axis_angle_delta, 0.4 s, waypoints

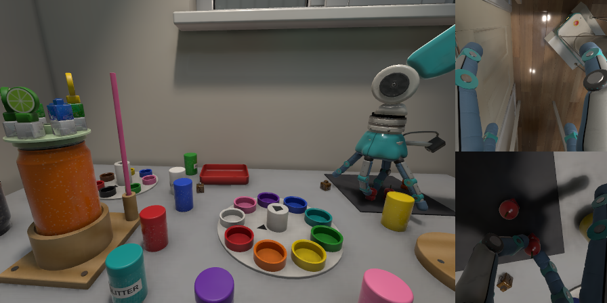R 242 -565 33, 1 0 -100, 25 97 0, 11, tips 0 -12 122, 86 0 117, 0 12 122, -85 0 118. L 389 266 340, 0 0 -100, 0 -100 0, 126, tips 0 73 123, 73 0 123, 0 -73 123, -73 0 123. Base. Head -42 16. Camera 147 -63 234, 71 -64 -28, -67 -74 0

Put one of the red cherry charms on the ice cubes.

right position: -0.6 0.3 6.5; rotation: -0.02 0.01 -1.00 2.2; gripper: 0.0; thumb: 0.0 1.9 -1.3; index: -0.6 0.0 0.3; middle: 0.0 -2.7 -1.9; ring: -0.1 0.0 0.0
left position: 0.0 0.0 0.0
base: 0.0 0.0 0.0
